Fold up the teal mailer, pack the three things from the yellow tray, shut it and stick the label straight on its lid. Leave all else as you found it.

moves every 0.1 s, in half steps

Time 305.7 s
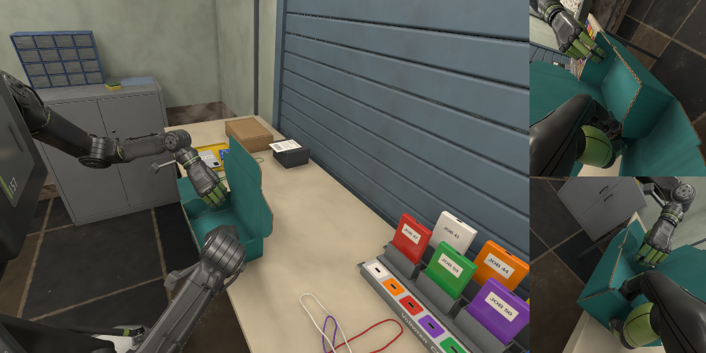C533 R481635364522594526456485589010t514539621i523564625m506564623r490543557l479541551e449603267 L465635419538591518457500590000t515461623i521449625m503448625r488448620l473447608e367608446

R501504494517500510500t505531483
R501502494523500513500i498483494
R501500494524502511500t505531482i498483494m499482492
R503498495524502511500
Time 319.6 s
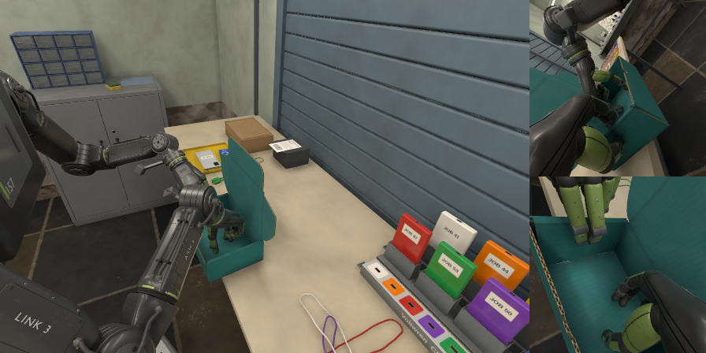C533 R476640382495599490548511587043t515519624i524576625m507576626r490540566l478539559e450610296 L456633411542590490455530584010t513458619i522433625m507433624r490457556l478458551e355612442

Rm499499501 L498522508479500493500
Ri501506501 L498520508479498493500
L499518506480498491500
Rm500498500 L499518506480500491500t507480490i498520493m498521491
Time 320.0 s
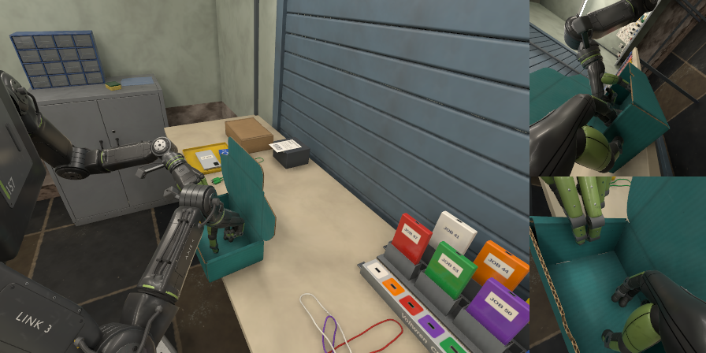C533 R476640382495599490548511587042t515519624i523575625m506576626r490540566l478539559e450610296 L456633412549584477458546578009t512455618i523432625m508431625r490457556l478458551e351614439

L498516508480500491500
L499514506483500493500
Lm498523490
hold
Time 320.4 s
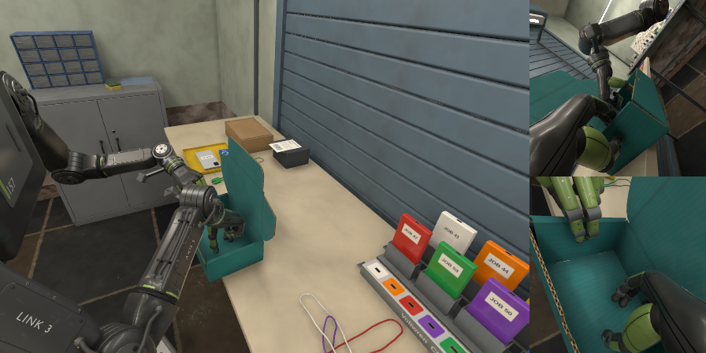C533 R476640382495599490548511587042t515519624i524575625m506575625r490540566l478539559e450610296 L456634412554578467461557572008t512454617i523431625m508430626r490457556l478458551e350616436

Lt507482492m498524489
hold
Ri502506502 L503510502503500504500t507488495i499517494m498520491
L503510499513500510500t506495499i499513496m498516493r500499499
L505512496523500517500t505500502i499510497m498513495
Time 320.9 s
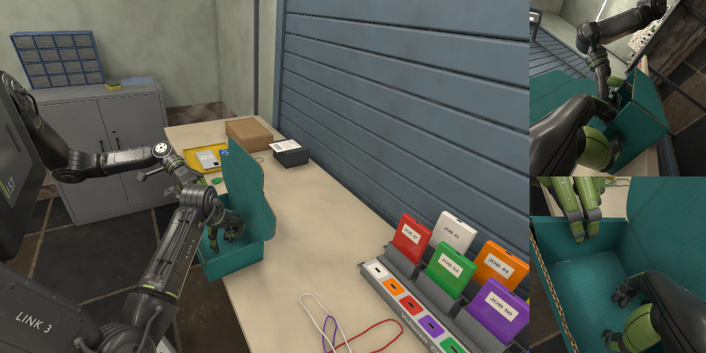C533 R476640382495599490549511587041t515519624i524575626m506574626r490540566l478539559e450610296 L456634412552581471460553575009t512455618i524431625m508431626r490457556l478458551e351615437

Rm500501500 L506512494526500519500t505503503i499508498m498511496
L506514494527500517500t504504503i499507499m499510497
L506516494527500517500i500504499m500507498e522494510
L505516496527500517500i500502499m500504499
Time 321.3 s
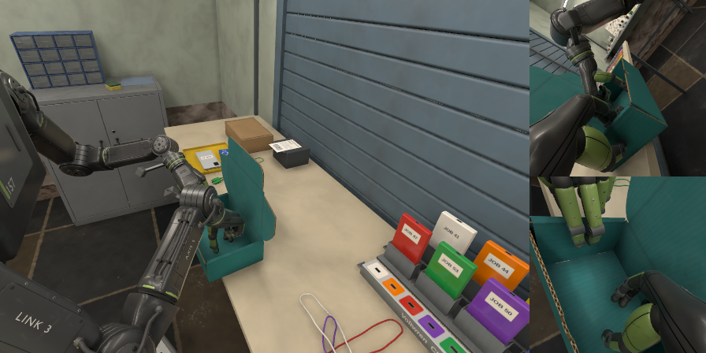C533 R476640382495599490549511587042t515518624i524575626m506575626r490540566l478539559e450610296 L456634411542590489455532584014t514463622i523433625m506433624r490456556l478458551e355612442

Ri501506501 L503512495527500517500
L502510497523500515500t501497499i500502500m500503500
Lt501497499i500502500m500502500
Lt501497499
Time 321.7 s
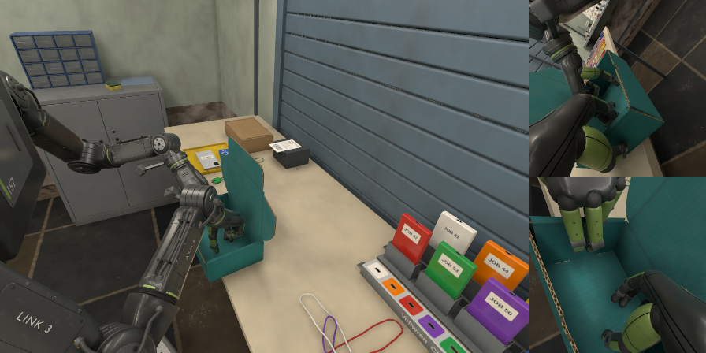C533 R476640382495599490549511587041t515518624i524575626m506575626r490540566l478539559e450610296 L456635411534594503453514587016t514464622i523432625m506433624r490456556l478458551e360611443

Ri501507500
Lt500497499i500502500m500502500
Lt501488496i499506499m500505499r500501501l501500501
Lt503475489i498513497m500512496r500501502
Lt505468482i498518494m499517493r500501501
Ri501506502
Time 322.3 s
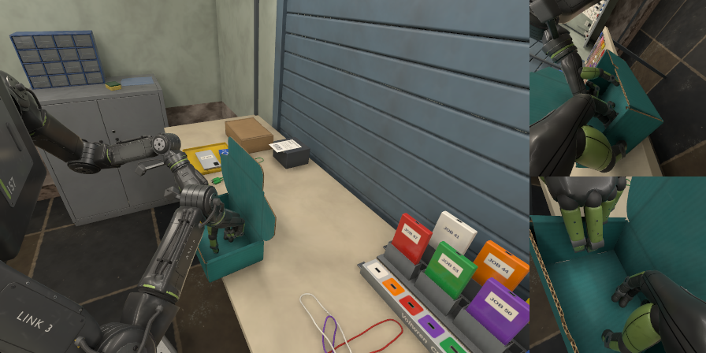C533 R476640382495599490548512587042t515518624i524575625m506575625r490540566l478539559e450610296 L456635411534594503453514587014t514462621i523432625m506433624r490458557l478458552e360611443

L502506501496498500500t505468482i498520494m499519493r500499499
L501506503487498495500t505468482
L500506504480500491500l500500499
L499504506479500488500
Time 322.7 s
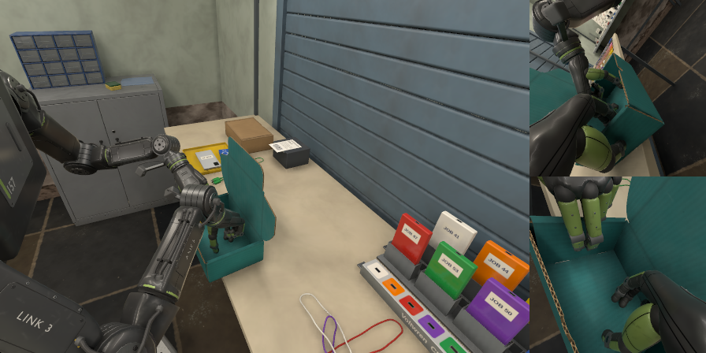C533 R476640382495599490549511587041t515518624i524575625m506575625r490540566l478539559e450610296 L456635411539592493454526585013t513461621i523432625m507433625r490457556l478458551e357612443

L499504506479498488500
Rm500501500 L499502506476498489500
L501500507476498489500
Ri501507502 L502500505477498487500m499522490
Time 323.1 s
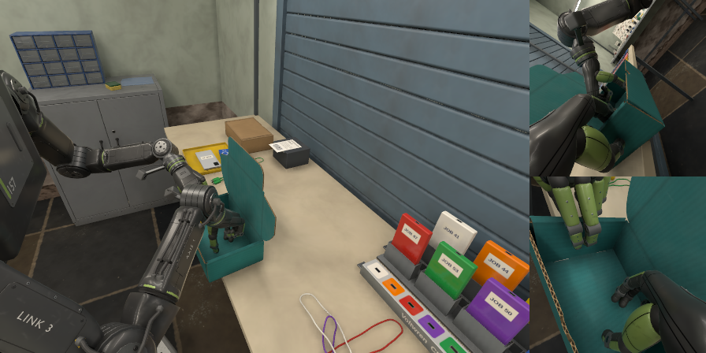C533 R476640383495599490549511587041t515518624i524575625m506575625r490540566l478539559e450610296 L456636412546586478456543579011t513458620i523433626m507432626r490457556l478458551e352613440

L500498504476500486500
L500498504476500486500
Ri502508502 L501496503481500489500
Li499514495m497517492
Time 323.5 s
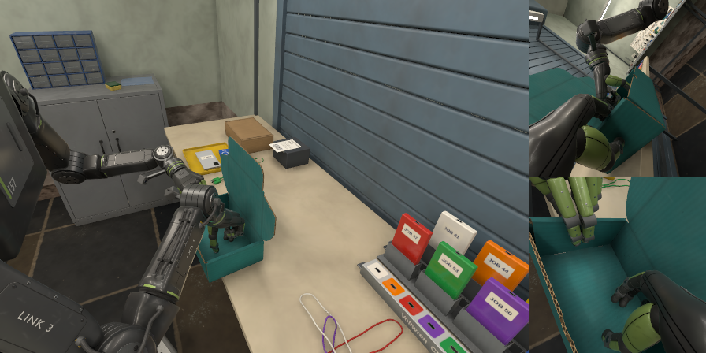C533 R476640383495599490548511587041t515518624i524574626m506576625r490540566l478539559e450610296 L456636412553578467460557572006t513457619i523437624m508436625r490457556l478458551e350616436

Lt505474485
hold
Lt506473484m499518491
Ri501509501 L502496501503502499500t505477487i498511496m500516492
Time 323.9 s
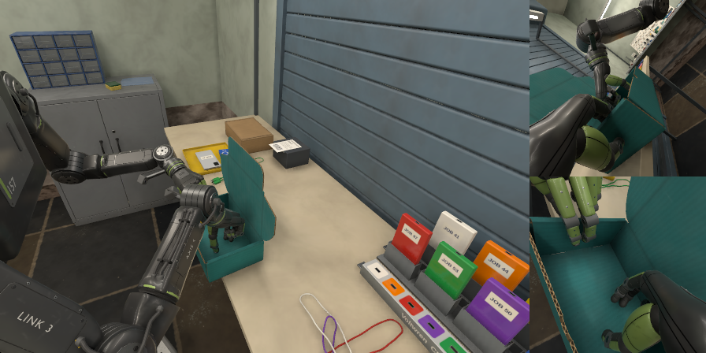C533 R476640383495599490549511587041t515518624i524574626m506576625r490540566l478539559e450610296 L456636412552579468460557572006t512457619i523437624m506435625r490457556l478458551e350616436

L503502499513502505500t505479489i498510497m500515493
Ri501509500 L504508497521502512500t504481491i499509497m499513494
L505514496524500514500t503483492i499508498
L505520496526500515500m498512495
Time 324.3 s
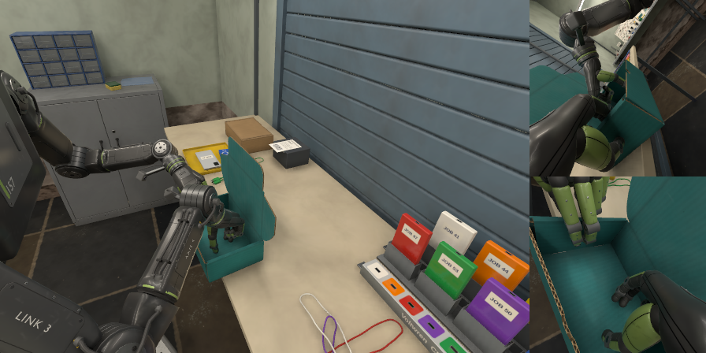C533 R476640382495599490549512587042t515518624i523576625m506576625r490540566l478539559e450610296 L456636412547587481456541580005t513456619i523437624m507435625r490457556l478458551e352613440

L505524496527500517500i499507498
Ri502507501m500499500 L505528496529502518500t503485493
L505530496530502519500t503486494
Ri502506502 L505534496530500521500t504489496i499510497
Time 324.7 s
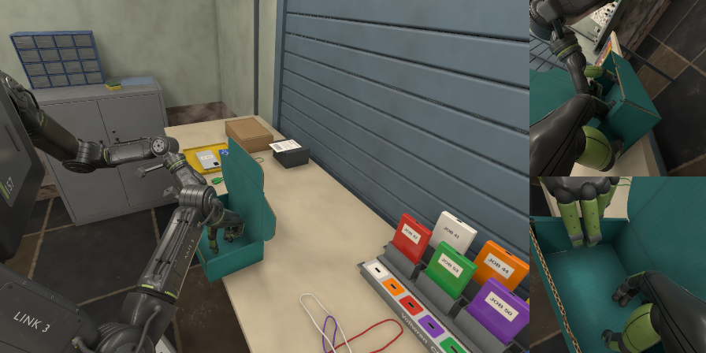C533 R476640382495599489549512587042t515518624i523577625m506575625r490540566l478539559e450610296 L456636412538592499454520586005t514455619i523435625m506435625r490457554l478458550e356611444

L505540496530500524500
L504544497527500522500
hold
Ri503505501
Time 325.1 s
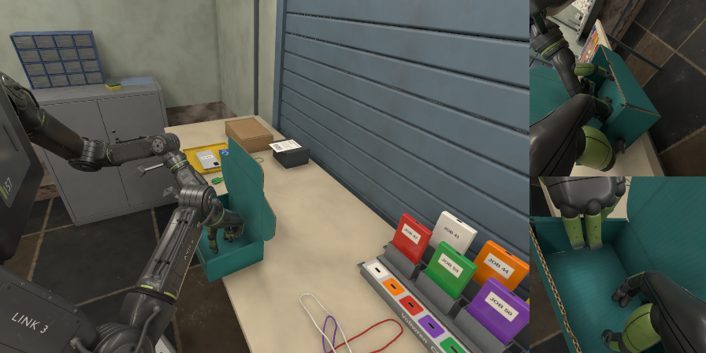C533 R476640382495599490549511587042t515519624i524577625m506575625r490540566l478539559e450610296 L457636412533594511452507588006t514458620i523437624m506438624r490457554l478458551e362610445

L500546504
hold
Ri502504501
hold
Ri502503501 L499544506503500511500
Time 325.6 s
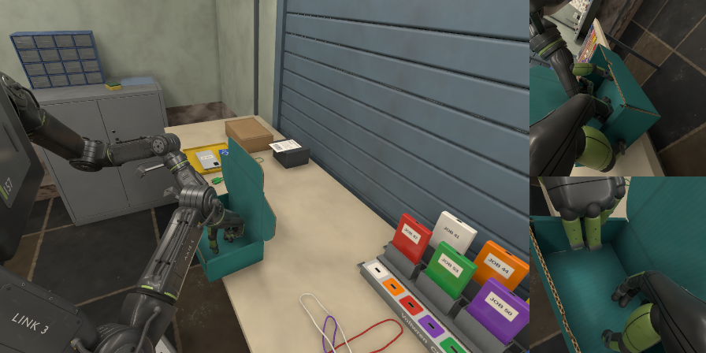C533 R476640382495599490549511587042t515519624i524577625m506575625r490540566l478539559e450610296 L457636412532594512453505588006t514459620i523438624m506438623r490457554l478458551e362610445

Ri501503502
L497546505
hold
R496534491i501503501
hold
L496548507
hold
hold
Ri501503500
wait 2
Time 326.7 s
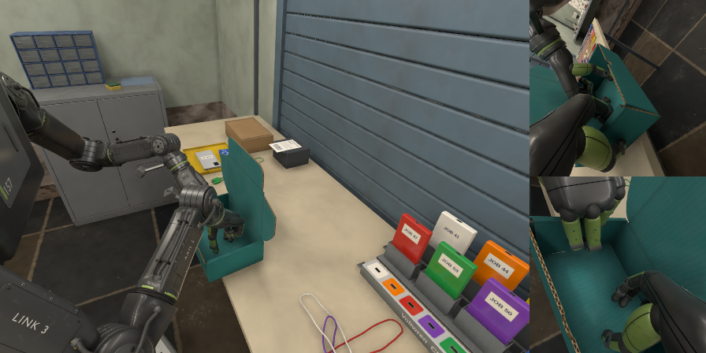C533 R476640382495599490549511587042t515519624i524576625m506575625r490540566l478539559e450610296 L457636412532594512453505588006t514459620i523438624m506438623r490457554l478458551e362610445

Ri501502501
L496542507500500509500t505476488i499513495m499513494
L494534506495498509500t505473486i499514495m499515494
Ri501502501 L494526503491498509500t505471485i498517494m500517493
Ri501502501 L494518503487498507500
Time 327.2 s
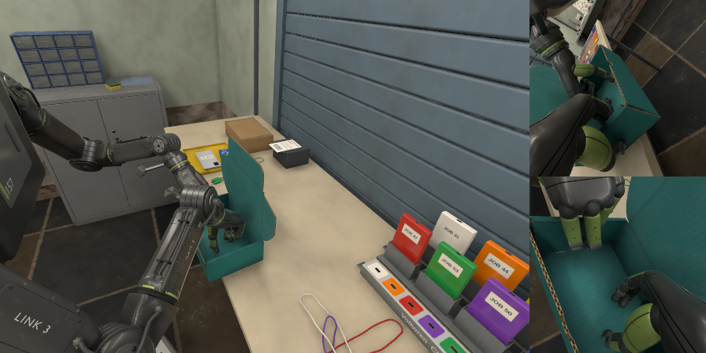C533 R476640382495599490549511587041t515519624i524575625m506575625r490540566l478539559e450610296 L456636412532594509452508588004t514459621i523440624m506440623r490456555l478458551e361610445

L494514503485500503500t506470484i498516494m499517493
L492512502479500497500
Ri501503502m500502501 L493512505476498494500m499518491r500501499
Ri501504502 L493512505475498491500
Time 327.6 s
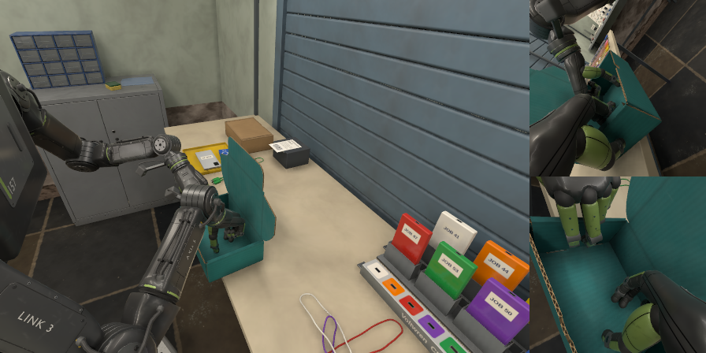C533 R476640383495599490549511587041t515519624i524574625m506574625r490540566l478539559e450610296 L456636412536593496453522586003t513458621i523441624m505440625r490456557l478458551e357610445

L493512505474498490500
L493510505474498490500
L493508505474500490500i497517492m497521488
Ri501505502 L493508505475500488500t506474485
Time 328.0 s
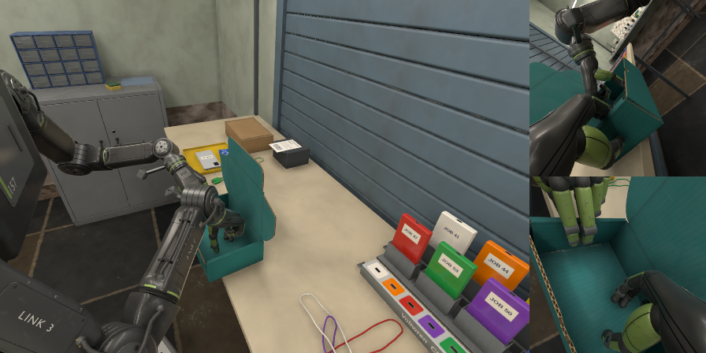C533 R476640383495599490549511587040t515519624i524574625m506574625r490540566l478539559e450610296 L456636412545587479456542579002t513456620i524439625m507438626r490457556l478459550e352612442

Rm500503501 L493506505475498488500
Ri501506501 L493504508475498488500
Ri501505501 L494504510479500488500
Lt511473486m502523487
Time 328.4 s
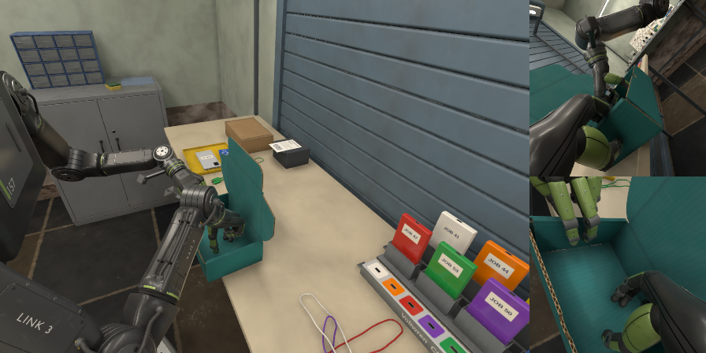C533 R476640382494599490548511587041t515519624i524575625m506575625r490540566l478539559e450610296 L455637412551579467458557571003t510457620i524440623m502438626r490457556l478458550e349615438

Ri500505501m500502500
hold
Ri500506501
L495506502498504499500t509476488i496515495m496521487
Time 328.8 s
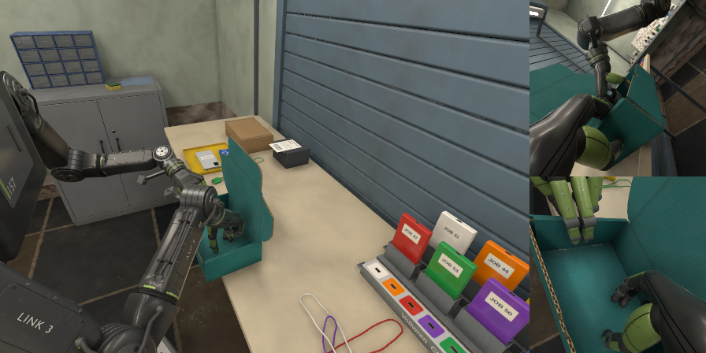C533 R476640383494599490548511587041t515519624i524574625m506575625r490540566l478539559e450610296 L456636412552579468458557571003t512457620i525439623m509438626r490457556l478458550e349615437

L496510500510504508500t509479490i496514496m496520488
Ri499507502m501502501 L498514499518504512500t509481492i497512497m496519489
L499520497523504515500t509483493m497519489
L502524497527504517500t510484493m498519489
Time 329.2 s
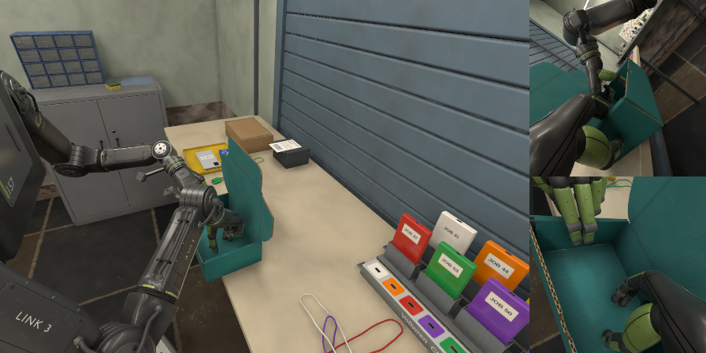C533 R475640383495599490548511587041t515519624i523574625m507576625r490540566l478539559e450610296 L456637412547586480455543578003t513456620i523439624m509438626r490457556l478459550e351612442

L501528494529504518500t509485494
L501530494529502518500m498518490
L501534494530500521500t505484493i499511496m500514494
Ri501507501m500500501 L503538495533500523500
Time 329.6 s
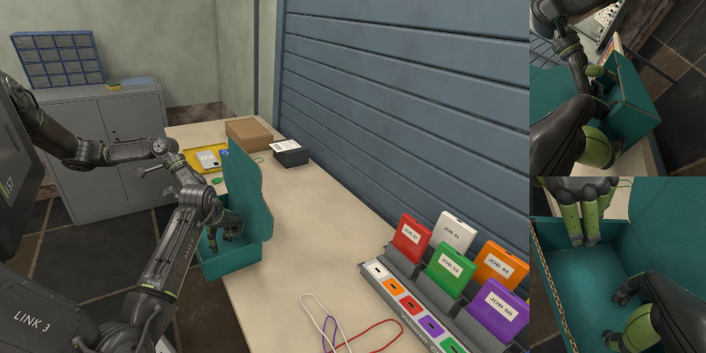C533 R475640383495599490548511587042t515519624i523574626m507576625r490540566l478539559e450610296 L456636412538592498452522585003t513457621i523439624m507438625r490458553l478458550e356610445

L501542494533502523500
Ri501508501m499500500 L501544494527502522500
L501544498515500518500
Rm499499500
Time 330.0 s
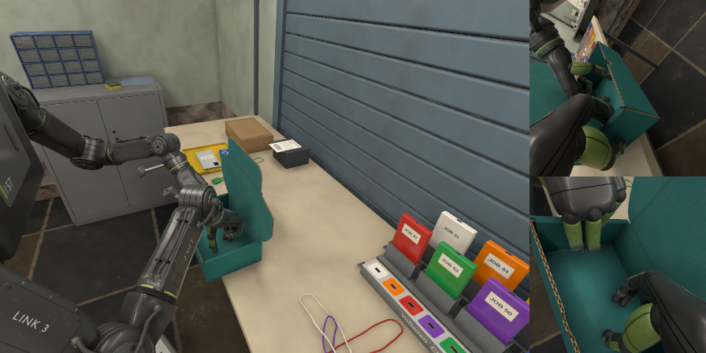C533 R475640382495599490548511587042t515519624i523575626m506576625r490540566l478539559e450610296 L456637412531594514451503587003t513459621i524441624m507440624r490457554l478458551e363609446

Ri501507501
Rm500499500
Ri501507501
hold
R500528488t500505500i500497501m500495500 L498540503
R500518488491500504500i500496500 L496536503502500508500
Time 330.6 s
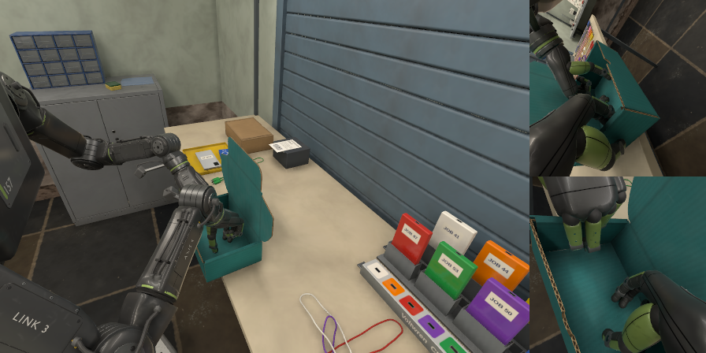C533 R475640382494599490548512587038t515521624i524576626m506573625r490540566l478539559e450610296 L456637412530594514452502587004t513459621i524441624m507440624r490457554l478458551e363609446

R499500490492500502500i500495500m500495500 L496530503
R498476492493500501500t500504500i500494500m500496500 L495522502
R499442497498500499500i500494500 L493514501
R500412500t500504499i500498499m500498499 L493510501
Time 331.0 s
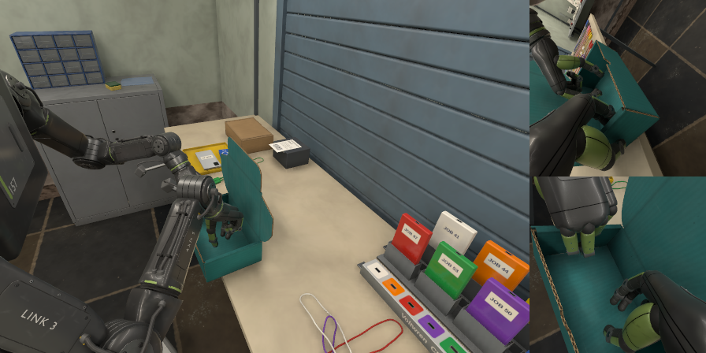C533 R475632381494599488549513586028t515525624i524569626m506568625r490540566l478539559e452609296 L456637412529595515452501587004t513459621i524441624m507440624r490457555l478458551e363609446

R499406493t501514496i499493498m500492497r500500498l501501498 L493510501
R504412477502500497500t500503499i500497499m500498499r500500499l501500500 L493510501501500503500
R516430451507502495500i500499500r500500501 L497510498
R528456424513506493500t500491502i500505501m500507502r500500501l500500501 L505510496
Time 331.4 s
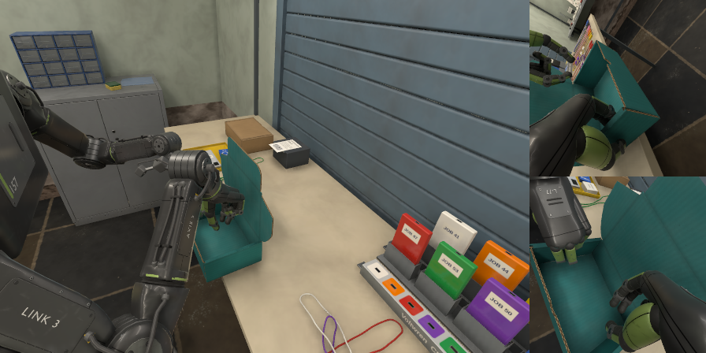C533 R478615374497600492550508586020t515530623i524566624m506565624r490540566l479539559e457604295 L456637412528595515452501587004t513459622i524441624m507440624r490457556l478458551e363608446

R538476407516508493500t500487501i500510501m500511501 L517510494501502503500
R543482398517508491500t500487501i500511501m500511501e474500394 L532512488
R545482399515508490500e466496392 L543512485501504503500
R544480401516508488500e461486394 L547514485
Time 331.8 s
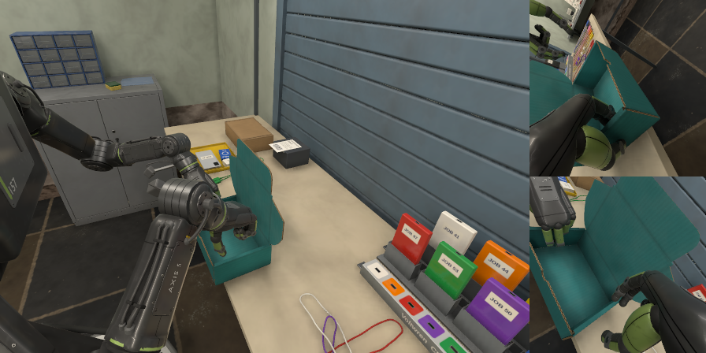C533 R488611353505600504556494583045t515517624i524577626m506577625r490540566l479539559e452603273 L464636409529595514454501589004t513460622i524441624m507440624r490457556l478458551e370609444

R539482410515508490500 L550514484501504503500
R530486430511506492500 L550516484t504481492i498508497m499510495
R519490458507504495500 L550516484501502503500
R507496483 L549518486501504503500
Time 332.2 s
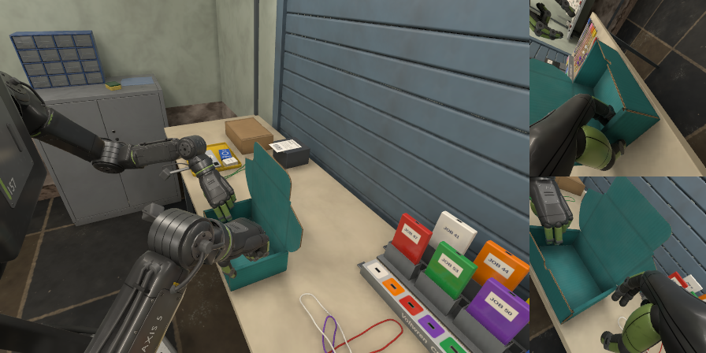C533 R493608340510599512558484580047t515516624i524578626m506577625r490540566l479539559e445600256 L476636406529595514456501590004t513460622i523441624m507440624r490457556l478458551e382608440

L548518488
L546518487501502503500
L538518489501502503500
L525520491501502503500
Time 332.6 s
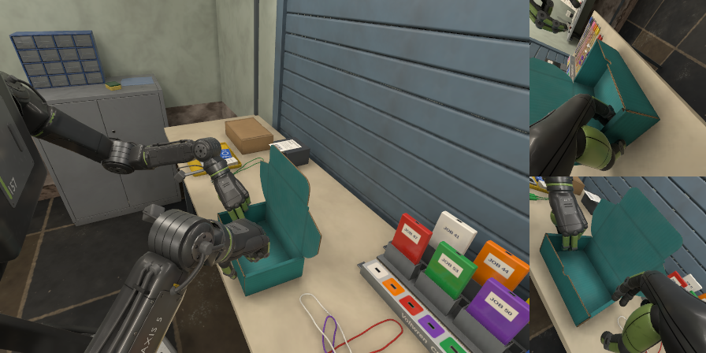C533 R494608340510599511558485580047t515516624i524578626m506577625r490540566l479539559e444600256 L486636403529595513457501590004t512460622i523441624m506440623r490457556l478458551e392606436

L512520495
hold
L497520501
R500498500
hold
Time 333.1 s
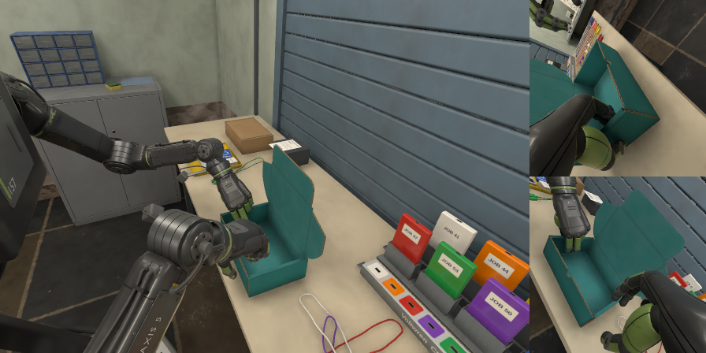C533 R493608340510599511558485580047t515516624i524578626m506577625r490540566l479539559e444600256 L487636402529595513458501591004t513460622i523441624m506441623r490457556l478458551e394605435

R506500497500502500500 L497518501t503489496i500504499m499506498
R517502491 Lt500499500i500501500m500501500
R533504482502504501500 L497516501t500502500i500498500m500498500
R551504471502508501500 L495512502t500503500i500496500m500496500
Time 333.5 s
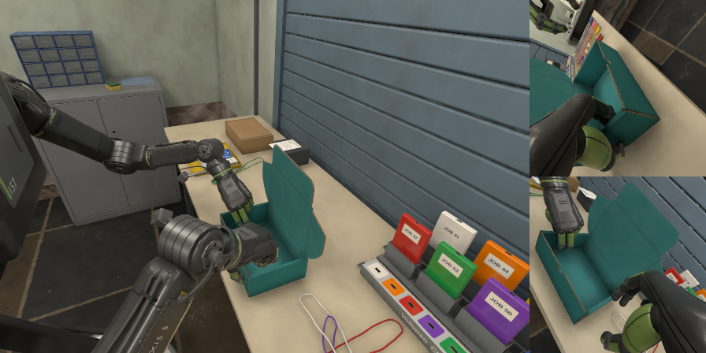C533 R499609337510599512560484578047t515516624i524578626m506577625r490540566l479539559e444599255 L487637402529595513458501591008t512463622i523440624m506439624r490457555l478458551e394605435

R563504462503510499500 L495510502t500503500i500495500m500495500
R565502461503510499500 L495506502i500498500m500498500
R556504465503508499500 L493504501i500501500
R541500475501506498500 L493502501
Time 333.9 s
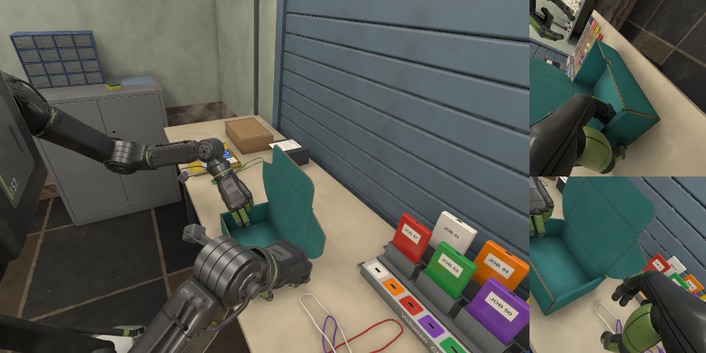C533 R513610328511599513565483574047t515516624i524578626m506577625r490540566l479539559e445597253 L487637402529595513458500591013t512465622i523437624m506436624r490457555l478458551e394605435

R522500485 L493500501
R507498495500502500500 L493496501
R498498499500502500500 L495486502t501504500i500499500m500499500r500501502l500501501
L497472501t501506501i500497501m500498501r500502504l501503503
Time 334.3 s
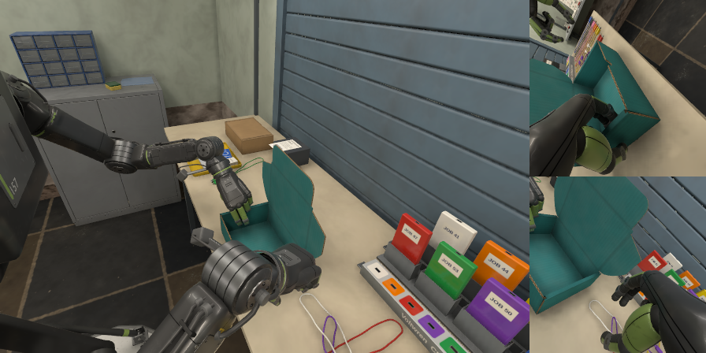C533 R515610327511599513567483573047t515516624i524578626m506577625r490540566l479539559e446596253 L487635402528595513458500591015t513467622i523438624m506436624r490458557l478459551e394605436

L497456501t502509501i501493501m500495501r500503505l501502505
L499440502t502507501m500495501r500501506
L496434511497492501500t501513501i500488501m500489501
L486442529493478505500t500522501i500479501m500479501r500500504l500499503
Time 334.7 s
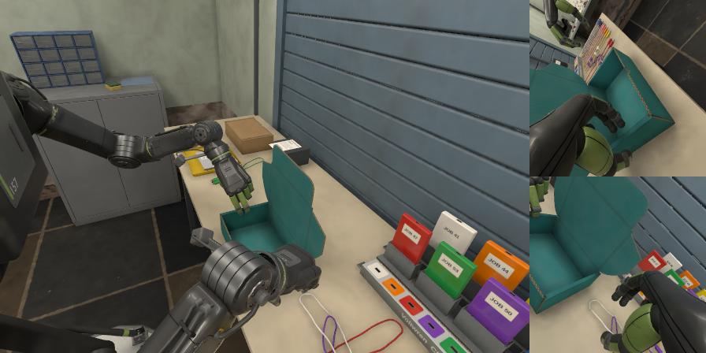C533 R515610327511599513567483573047t515516624i524578626m506577625r490540566l479539559e446596253 L486623404527595513454501589039t515480624i524426625m506426625r490459563l479461556e396602438

L479456550487460511500t500523500i500477500m500477500r500500502
L473472565483442518500t500516500r500500502l500500502
L469484577479434521500l500500501e472508514
L467488580479430521500
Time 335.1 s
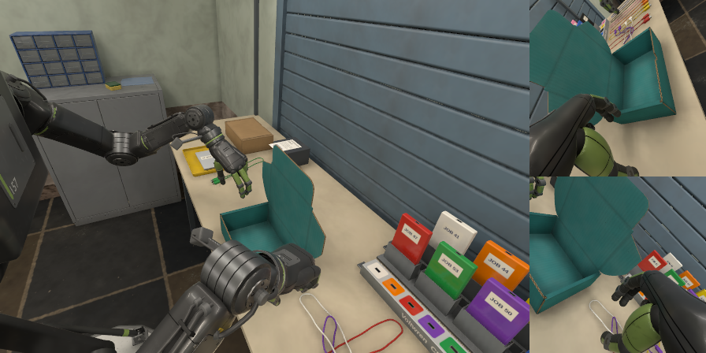C533 R515610327511599513567483573047t515516624i524578626m506577625r490540566l479539559e446596253 L480617419509599507420503560078t515499624i524407625m506406625r490459566l478460558e391602442

L465490583483434518500l501500501
L460494592489444512500
L454500603492452507500
L453506609496460503500
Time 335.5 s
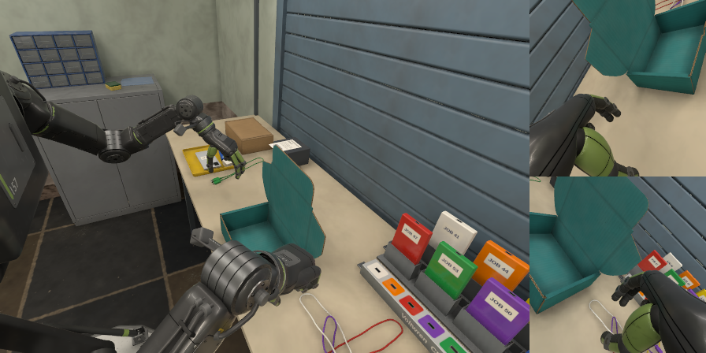C533 R515610327511599513567483573047t515516624i524578626m506577625r490540566l479539559e446596253 L471617439499600500403499522079t515500624i524406625m506406625r490459566l479460559e382602447

L450508614500466500500
L449508616502468501500
L450508614502468501500
L451508612502468501500e456494517
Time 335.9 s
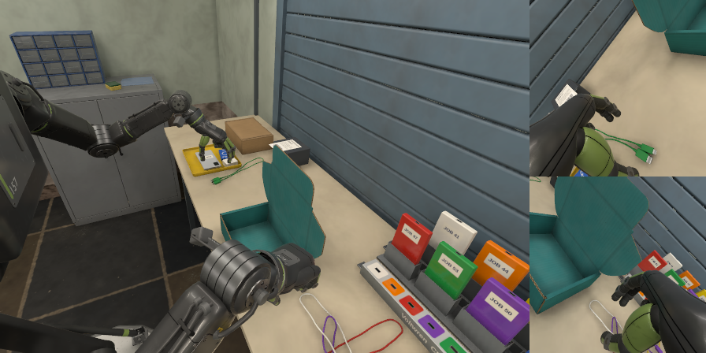C533 R515610327511599513567483573047t515516624i524578626m506577625r490540566l479539559e446596253 L460619465499600500400499497079t515500624i524406625m506406625r490459566l479460559e370601454

L450508614503466499500e460494514
L448508613503466499500e464490515
L448508613502468501500
L451508612500468500500
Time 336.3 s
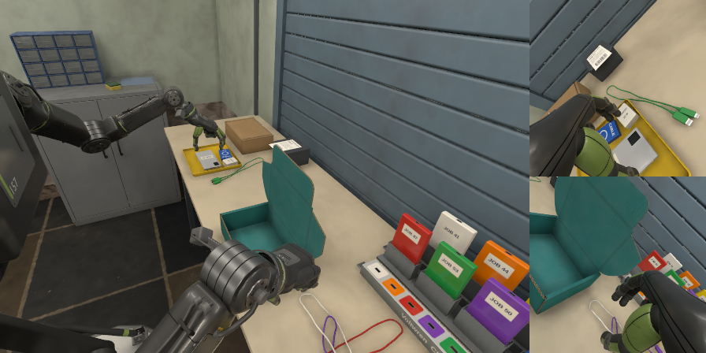C533 R514610327511599513567483573047t515516624i524578626m506577625r490540566l479539559e446596253 L450622490499600500404499473079t515500624i524406625m506406625r490459566l479460559e361599457

L455508601500470500500
L462504580502476501500
L477500549503484499500
L490498522
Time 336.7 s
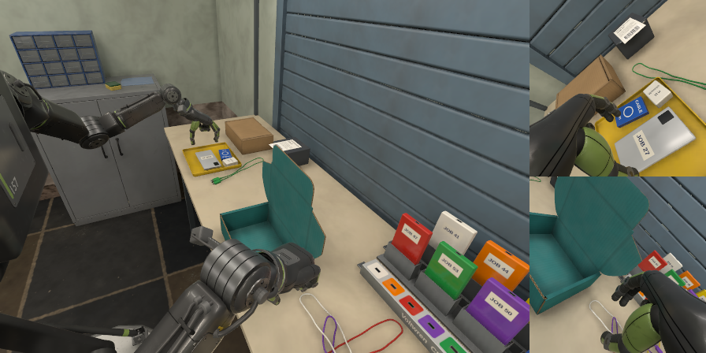C533 R514610327511599513567483573047t515516624i524578626m506577625r490540566l479539559e446596253 L443623505499600500409499458079t515500624i524406625m506406625r490459566l479460559e359596459

hold
hold
hold
hold
L497498496
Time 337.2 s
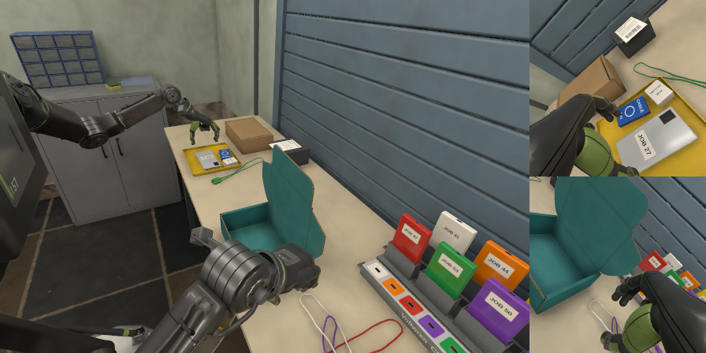C533 R515610327511599513567483573047t515516624i524578626m506577625r490540566l479539559e446596253 L443623505499600500409499458079t515500624i524406625m506406625r490459566l479460559e359596459

R496496495 L496498495
R494496494
L497496498
R498498499
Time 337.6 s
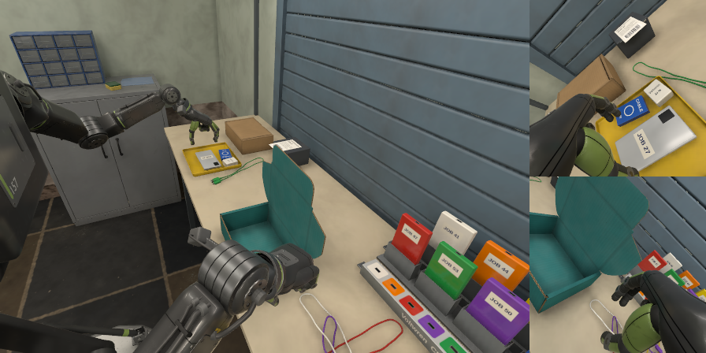C533 R514610327511599513567483573047t515516624i524578626m506577625r490540566l479539559e445596252 L443623505499600500409499458079t515500624i524406625m506406625r490459566l479460559e358596459

hold
Lt500501500i500499500
L499510497
L499524497
L497542496500498500500
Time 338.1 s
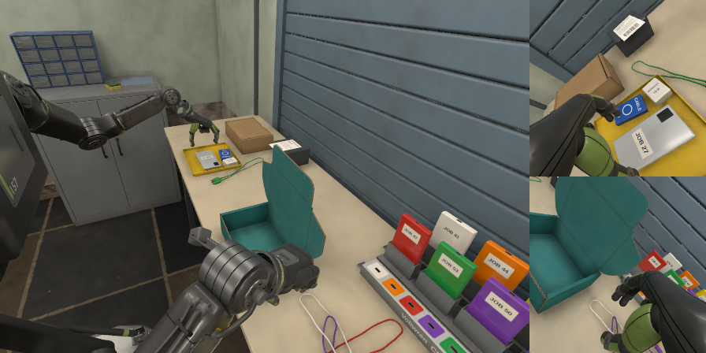C533 R514610327511599513567483573047t515516624i524578626m506577625r490540566l479539559e445596252 L443626505499600500409499458080t514501624i524406625m506406625r490459566l479460559e358597459

L497552496501496498500
L499550497
L498536499
L498528499
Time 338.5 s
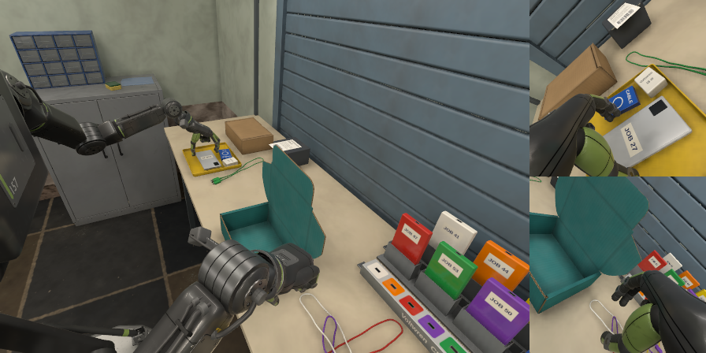C533 R514610327511599513567483573047t515516624i524578626m506577625r490540566l479539559e445596252 L443636505500600500410500456080t514501624i524406625m506406625r490459566l479460559e357600456

L498522499
L498518499
L499512497
hold
